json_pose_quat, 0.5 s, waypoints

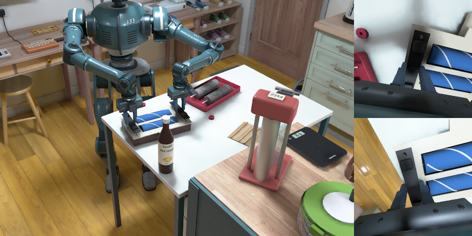R 525 42 85, 0 0 -100, -35 94 0, 31. L 435 279 84, -1 0 -100, 35 -94 0, 31. Base. Camera 1961 92 1099, -81 9 -57, 10 99 2
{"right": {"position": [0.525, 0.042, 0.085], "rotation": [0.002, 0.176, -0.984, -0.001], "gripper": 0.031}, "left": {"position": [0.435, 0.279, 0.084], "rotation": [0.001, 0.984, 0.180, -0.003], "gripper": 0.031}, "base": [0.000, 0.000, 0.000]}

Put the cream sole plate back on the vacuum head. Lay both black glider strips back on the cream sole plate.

{"right": {"position": [0.524, 0.042, 0.065], "rotation": [0.002, 0.178, -0.984, -0.003], "gripper": 0.000}, "left": {"position": [0.435, 0.279, 0.064], "rotation": [0.001, 0.984, 0.180, -0.002], "gripper": 0.000}}
